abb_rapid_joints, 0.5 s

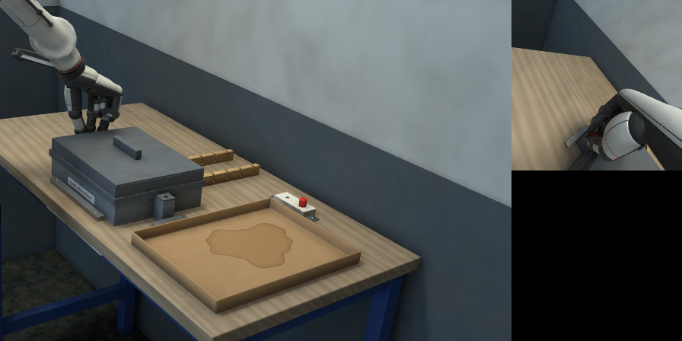R joints -26 1 131 9 13 -25, 508 244 75, 5 -6 -100, 82 58 1, 4, tips 21 51 177, 33 75 177, 8 79 177, -14 61 80, -31 59 73. Torso joints 453. Base. Camera 9 -1335 690, 49 79 -38, 87 -48 12
MoveAbsJ [-25.7,0.7,130.7,9.1,12.7,-25.4], vmax, fine, tool0;
g_MoveTo 4.2;
Set_thumb [21.4,51.3,176.6];
Set_index [32.6,74.8,176.6];
Set_middle [7.9,78.8,176.9];
Set_ring [-14.0,61.1,79.6];
Set_little [-31.1,59.4,72.5];
Set_torso [453.4];
Set_base [0.0,0.0,0.0];

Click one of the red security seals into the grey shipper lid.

MoveAbsJ [-25.7,0.8,130.5,8.3,13.5,-24.9], vmax, fine, tool0;
g_MoveTo 0.0;
Set_thumb [25.1,83.0,164.5];
Set_index [30.2,64.0,172.1];
Set_middle [7.6,65.8,171.1];
Set_ring [-14.2,61.4,79.3];
Set_little [-30.1,58.5,73.1];
Set_torso [451.9];
Set_base [0.2,0.1,0.0];
